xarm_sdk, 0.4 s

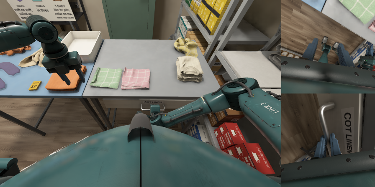R 445 -73 735, 72 1 -70, 70 0 72, 12. L 446 280 990, 0 0 -100, 26 -97 0, 50. Base. Head 0 53. Camera 105 0 1347, 61 0 -80, 0 -100 0
right.set_servo_cartesian([445.1, -72.9, 734.8, 134.2, -0.4, 90.5])
right.set_gripper_position(90)
left.set_servo_cartesian([446.4, 279.5, 990.1, -180.0, 0.2, 14.9])
left.set_gripper_position(389)
base.move(0.0, 0.0, 0.0)
head.move(0.0, 52.6)

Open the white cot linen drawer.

right.set_servo_cartesian([414.6, -72.7, 736.2, 137.6, -0.3, 90.4])
right.set_gripper_position(46)
left.set_servo_cartesian([445.8, 279.6, 990.6, -180.0, 0.1, 14.9])
base.move(0.0, -0.1, 0.0)
